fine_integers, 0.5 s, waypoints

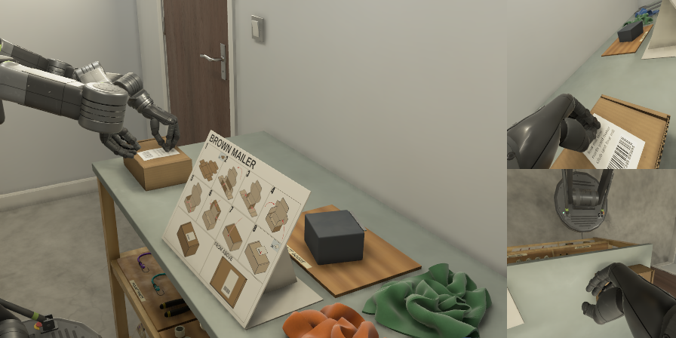R 375 -171 984, 66 -43 -62, -35 56 -75, 19, tips 15 30 124, 21 64 126, 4 64 125, -12 64 122, -27 66 109. L 520 -16 912, -1 -20 -98, -84 53 -10, 0, tips 13 -44 120, 24 -49 125, 3 -50 125, -13 -51 122, -28 -53 109. Base. Camera -2 -1683 1571, 41 83 -39, 90 -45 -1
37510,-17097,98350,-8487,22893,-9466,1911,1526,3006,12431,2072,6406,12556,396,6427,12507,-1232,6438,12177,-2733,6625,10925,51987,-1585,91159,14434,-26583,2586,0,1329,-4378,12044,2388,-4926,12541,296,-4952,12477,-1272,-5115,12179,-2759,-5309,10945,0,0,0

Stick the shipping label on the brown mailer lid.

37387,-26705,100919,-4287,24954,-11065,1958,1530,3043,12435,2074,6399,12557,394,6417,12507,-1231,6450,12179,-2801,6612,10921,51930,-2007,90621,19332,-23801,1592,6,1312,-4232,12095,2429,-5074,12624,286,-5095,12602,-1272,-5134,12179,-2761,-5335,10943,-10,-9,-1
